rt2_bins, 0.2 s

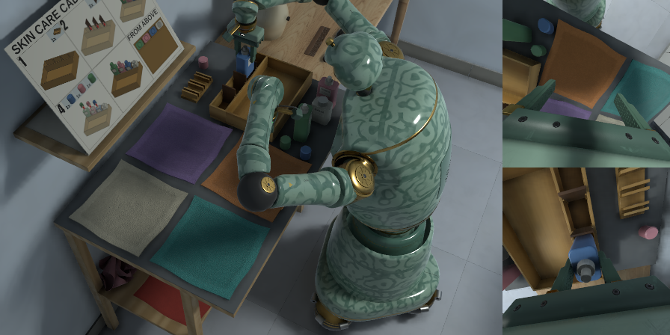R 587 -224 133, 0 0 -100, 99 -17 0, 43. L 406 162 187, 0 0 -100, 0 100 0, 110. Base. Camera 120 1198 1481, 18 -58 -79, -95 -31 1

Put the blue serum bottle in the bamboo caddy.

0 128 128 124 128 128 128 170 128 128 128 128 128 128 0 128 128 128
